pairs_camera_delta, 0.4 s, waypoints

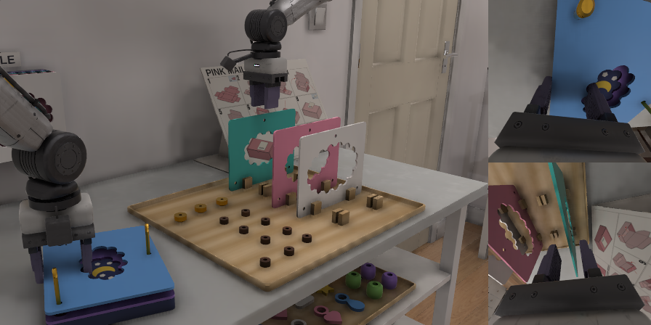R 49 -143 1138, 0 96 29, -67 -22 71, 34. L -269 154 716, -1 95 30, 93 -11 36, 55. Base. Camera 400, 0 -96 -29

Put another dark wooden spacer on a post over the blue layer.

R: position x=+0 y=+0 z=+0 | L: position x=+0 y=+0 z=+0 rotation rx=+0.0 ry=+0.1 rz=-0.1 grip=+11 | base forward=+0 left=+0 turn_left=+0.0
